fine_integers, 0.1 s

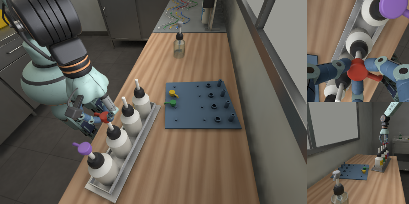R 417 -295 237, 3 -3 -100, -97 22 -4, 23, tips 0 -19 146, 16 10 146, -18 10 146. Base. Camera 642 -504 556, -23 64 -73, 97 23 -10
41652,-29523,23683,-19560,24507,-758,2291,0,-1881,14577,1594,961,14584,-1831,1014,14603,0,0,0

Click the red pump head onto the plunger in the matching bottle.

41667,-29411,22698,-19562,24515,-781,815,0,135,13492,-949,-528,12873,832,-566,12825,2,6,0
